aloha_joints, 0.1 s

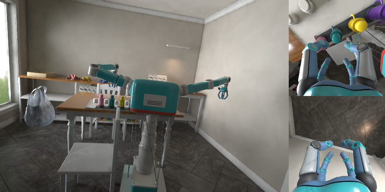R joints 83 92 -75 19 95 -104 -35, 306 -802 258, -1 1 -100, 95 -32 -1, 31, tips 0 -22 123, 22 0 123, 0 22 123, -22 0 123. L joints 112 118 -89 131 -66 97 -29, 278 434 258, 1 0 -100, 44 -90 0, 54, tips 0 34 123, 34 0 123, 0 -34 124, -35 0 123. Torso joints 358. Base. Camera -1401 133 509, 98 -3 -19, -1 -99 12
[1.962, 2.067, -1.560, 2.278, -1.144, 1.695, -0.509, 0.43, 0.000, 0.034, 0.123, 0.034, 0.000, 0.123, 0.000, -0.034, 0.124, -0.035, 0.000, 0.123, 1.449, 1.610, -1.316, 0.336, 1.652, -1.810, -0.617, 0.25, 0.000, -0.022, 0.123, 0.022, 0.000, 0.123, 0.000, 0.022, 0.123, -0.022, 0.000, 0.123, 0.358, 0.000, 0.000, 0.000]

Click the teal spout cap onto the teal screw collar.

[1.963, 2.066, -1.555, 2.277, -1.141, 1.701, -0.507, 0.43, 0.000, 0.034, 0.123, 0.034, 0.000, 0.123, 0.000, -0.034, 0.124, -0.034, 0.000, 0.123, 1.432, 1.632, -1.306, 0.379, 1.668, -1.800, -0.595, 0.25, 0.000, -0.022, 0.123, 0.022, 0.000, 0.123, 0.000, 0.022, 0.123, -0.022, 0.000, 0.123, 0.357, 0.000, 0.000, 0.000]
